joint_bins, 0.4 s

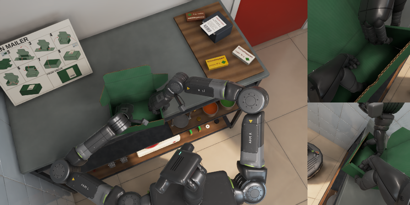R joints 134 13 -124 87 -29 48 129, 483 37 909, 1 -11 -99, -10 99 -11, 6, tips 17 41 119, 20 60 122, 4 64 122, -12 72 122, -28 74 109. L joints 80 54 -58 125 60 -88 51, 485 188 878, -3 1 -100, -98 21 3, 58, tips 15 -9 125, 21 -86 125, 4 -80 125, -12 -85 122, -27 -87 110. Torso joints 169. Base. Camera -51 112 2191, 41 -3 -91, -17 -98 -4

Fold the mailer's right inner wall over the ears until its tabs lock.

129 127 126 127 127 131 128 0 128 131 127 128 123 126 128 124 128 128 124 128 129 123 128 128 128 128 128 128 128 128 160 128 128 128 128 128 128 128 125 129 128 128 128 128 128 128 128 128 128 128
